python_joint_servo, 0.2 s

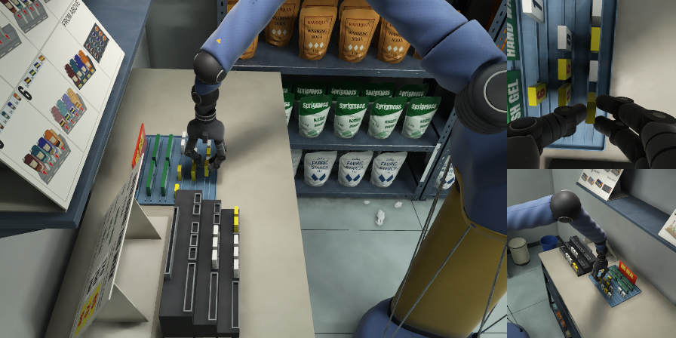R joints 47 129 -101 105 -38 13 -39, 36 -927 86, 1 -1 -100, -34 94 -1, 8, tips 0 -16 176, 15 14 178, -15 14 178. Torso joints 813. Base. Camera 947 -506 1037, -69 -20 -70, -32 95 5
arm.servo_j([0.816, 2.255, -1.761, 1.840, -0.672, 0.230, -0.687])
arm.gripper.move(0.008)
arm.move_thumb(0.000, -0.016, 0.176)
arm.move_index(0.015, 0.014, 0.178)
arm.move_middle(-0.015, 0.014, 0.178)
torso.move(0.813)
base.move(0.000, 0.000, 0.000)

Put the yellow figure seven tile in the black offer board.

arm.servo_j([0.800, 2.307, -1.682, 1.920, -0.692, 0.207, -0.644])
arm.gripper.move(0.000)
arm.move_thumb(0.000, -0.008, 0.173)
arm.move_index(0.015, 0.010, 0.177)
arm.move_middle(-0.015, 0.007, 0.176)
